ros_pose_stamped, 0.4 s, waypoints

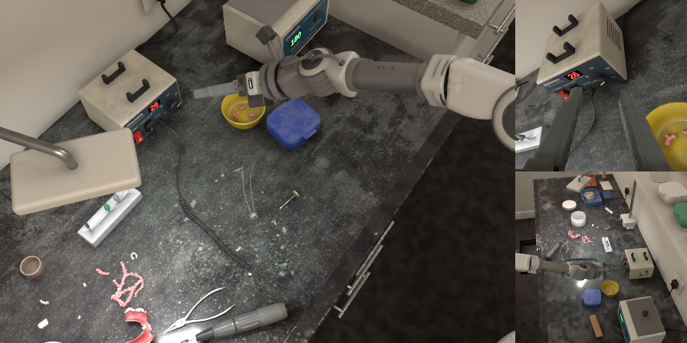R 657 510 102, 36 78 -51, 47 -62 -63, 40. Camera -7 497 921, 50 -6 -86, -14 -99 -2
pose: {position: {x: 0.6571, y: 0.5104, z: 0.1025}, orientation: {x: -0.857, y: -0.141, z: -0.277, w: 0.412}}
gripper: {position: 0.0400}

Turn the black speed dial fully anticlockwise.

pose: {position: {x: 0.6702, y: 0.5378, z: 0.0740}, orientation: {x: -0.842, y: -0.151, z: -0.267, w: 0.444}}
